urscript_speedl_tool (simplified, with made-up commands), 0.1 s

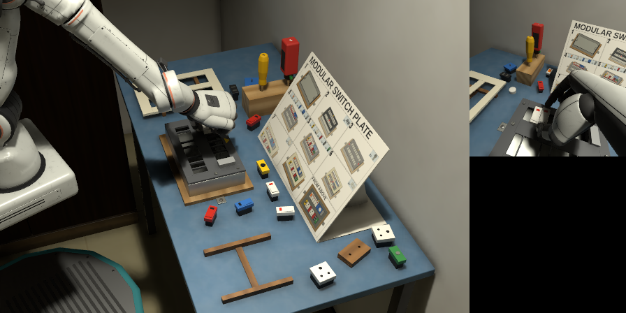R -73 1058 1298, -12 91 39, 96 0 29, 26, tips 21 34 176, 22 99 178, 9 63 89, -14 61 79, -31 59 73. Base. Camera 1155, 0 67 74, 100 1 0

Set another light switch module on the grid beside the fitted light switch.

speedl(in_tool([0.018, -0.046, -0.039, 0.10, -0.62, 0.00]), a=5)
rq_move(187)
set_thumb([0.000, -0.040, 0.000])
set_index([0.000, 0.031, 0.000])
set_middle([0.000, -0.005, 0.040])
set_ring([0.001, -0.003, 0.028])
set_little([-0.006, -0.010, 0.033])
set_base([0.000, 0.000, 0.00])
